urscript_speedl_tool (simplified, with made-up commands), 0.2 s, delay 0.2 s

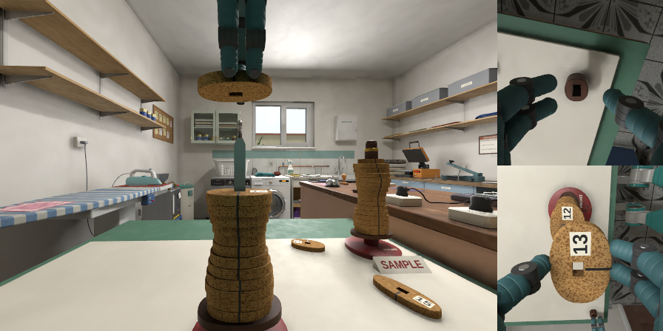R -8 -98 198, 1 100 -2, 6 -2 -100, 49, tips 0 -33 145, 12 33 147, -12 33 146. L -413 163 126, 1 100 -1, -99 1 -17, 40, tips 0 29 146, 12 -28 146, -12 -28 146. Base. Head -1 0. Camera 234, 0 0 100, 100 0 0

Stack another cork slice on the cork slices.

right: speedl(in_tool([0.004, -0.009, 0.056, 0.00, 0.00, 0.00]), a=5)
right: rq_move(185)
right: set_thumb([0.000, 0.000, 0.000])
right: set_index([0.000, 0.000, 0.000])
right: set_middle([0.000, 0.000, 0.000])
left: speedl(in_tool([0.000, 0.000, 0.000, 0.00, 0.00, 0.00]), a=5)
left: rq_move(174)
left: set_thumb([0.000, 0.000, 0.000])
left: set_index([0.000, 0.000, 0.000])
left: set_middle([0.000, 0.000, 0.000])
set_base([0.000, 0.000, 0.00])
set_head([0.00, 0.00])
